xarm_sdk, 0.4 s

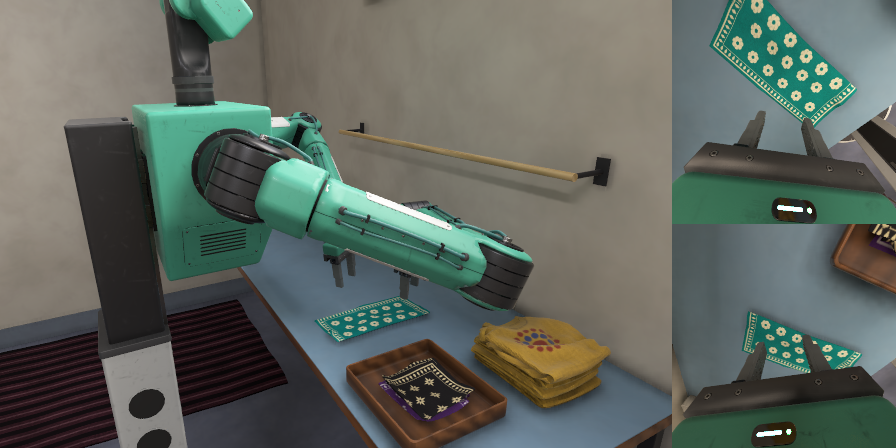R 525 -59 120, 8 18 -98, -86 -49 -16, 54. L 413 79 121, 12 3 -99, -86 -50 -12, 54. Base. Camera -109 -902 637, 43 85 -31, 89 -46 -3
right.set_servo_cartesian([525.2, -59.2, 120.0, -170.9, 6.6, -59.3])
right.set_gripper_position(417)
left.set_servo_cartesian([412.8, 78.8, 120.7, -172.9, -1.8, -60.3])
left.set_gripper_position(417)
base.move(0.0, 0.0, 0.0)

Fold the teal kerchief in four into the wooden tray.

right.set_servo_cartesian([498.8, -45.8, 124.9, -175.7, 7.2, -75.1])
right.set_gripper_position(448)
left.set_servo_cartesian([441.3, 92.8, 125.8, -177.0, -4.1, -75.8])
left.set_gripper_position(448)
base.move(0.0, 0.1, 0.0)
